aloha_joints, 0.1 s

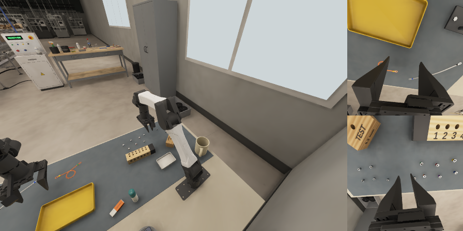R joints 4 39 60 81 89 1, 453 -268 86, 0 1 -100, -5 100 1, 26. L joints 1 26 76 79 91 0, 397 295 106, -3 1 -100, 3 100 1, 75. Camera -91 -52 658, 62 -48 -62, -61 -80 0
[0.021, 0.453, 1.330, 1.386, 1.583, -0.009, 1.00, 0.074, 0.683, 1.046, 1.410, 1.559, 0.025, 0.35]

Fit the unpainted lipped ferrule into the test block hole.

[0.021, 0.453, 1.330, 1.386, 1.583, -0.009, 1.00, 0.103, 0.778, 0.950, 1.365, 1.566, 0.022, 0.35]
